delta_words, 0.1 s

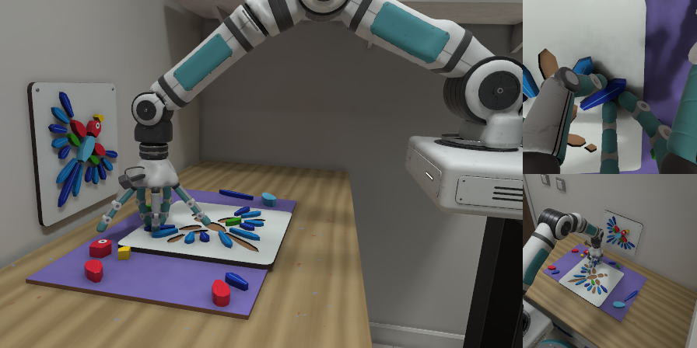R -221 315 821, 0 100 0, -30 0 95, 22, tips 0 -20 146, 108 -35 133, 11 15 147, -12 15 146, -108 -35 134. Base. Camera 350, 1 23 97, 100 -5 0

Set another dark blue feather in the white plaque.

R up 1 open 1t500500500i503499497m501501500r500500500l496499497 B500500500
